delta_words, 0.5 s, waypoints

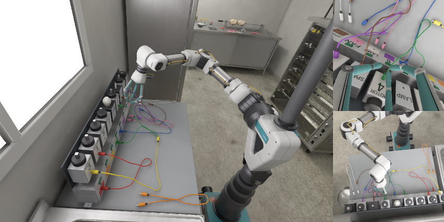R -158 581 819, -30 95 -2, -4 -4 -100, 19, tips 0 -26 199, 9 6 200, -9 6 199. Base. Camera 781, 6 61 79, 100 -9 0

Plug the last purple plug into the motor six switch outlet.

R right 21 down 17 away 31 tipnear 2 cw 23 tipright 6 open 1t500500499i500500500m500500500 B500500500
